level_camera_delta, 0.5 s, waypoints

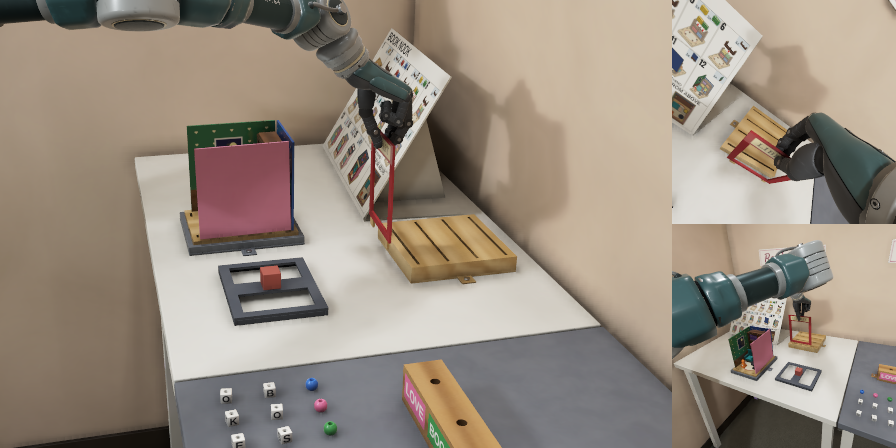R 80 450 1368, 2 100 0, 97 -2 25, 0, tips 15 39 124, 23 54 125, 7 53 125, -10 41 56, -22 41 51. Base. Camera 1462, 0 40 92, 100 -1 0

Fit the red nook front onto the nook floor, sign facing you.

R383490474500500500500t501515495i499494497m499492496r500502499l501499500 B500500500
